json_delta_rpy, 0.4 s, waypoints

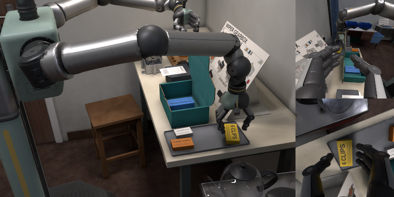R 679 -367 864, -1 0 -100, -92 39 0, 59, tips 0 -39 145, 23 37 146, 0 37 146, -23 37 146. L 679 40 1095, -11 -97 -22, -99 11 0, 26, tips 0 23 145, 23 -20 147, 0 -20 147, -23 -20 147. Base. Camera 151 -1225 1579, 21 83 -51, 96 -28 -6

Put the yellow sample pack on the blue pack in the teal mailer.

{"right": {"position": {"x": 0.4, "y": 1.1, "z": -40.5}, "grip": 0.47, "thumb": {"thumb_x": 0.0, "thumb_y": -0.9, "thumb_z": 0.0}, "index": {"index_x": 0.0, "index_y": 0.4, "index_z": 0.0}, "middle": {"middle_x": 0.0, "middle_y": 0.3, "middle_z": 0.0}, "ring": {"ring_x": 0.0, "ring_y": 0.3, "ring_z": 0.0}}, "left": {"position": {"x": 0.1, "y": 0.1, "z": -0.1}, "thumb": {"thumb_x": 0.0, "thumb_y": -0.1, "thumb_z": 0.1}, "index": {"index_x": 0.0, "index_y": -0.4, "index_z": 0.1}, "middle": {"middle_x": 0.0, "middle_y": -0.4, "middle_z": 0.1}, "ring": {"ring_x": 0.0, "ring_y": -0.4, "ring_z": 0.1}}}
